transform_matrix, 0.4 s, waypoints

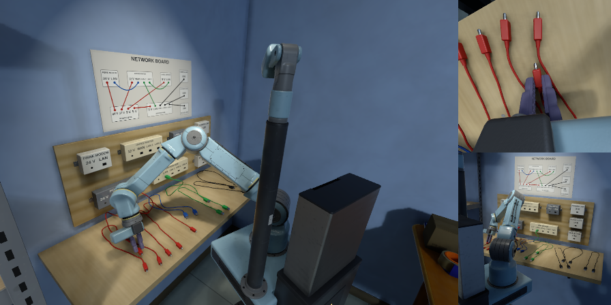R 259 469 881, -42 -9 -90, -21 98 0, 10. Base. Camera -395 556 1496, 76 -54 -36, -56 -83 6
matrix: -0.884 -0.213 -0.415 0.259 -0.191 0.977 -0.094 0.469 0.426 -0.004 -0.905 0.881; gripper: 0.010
base: 0.000 0.000 0.000

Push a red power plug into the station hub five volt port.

matrix: -0.880 0.237 -0.412 0.278 0.216 0.971 0.098 0.444 0.424 -0.003 -0.906 0.931; gripper: 0.000
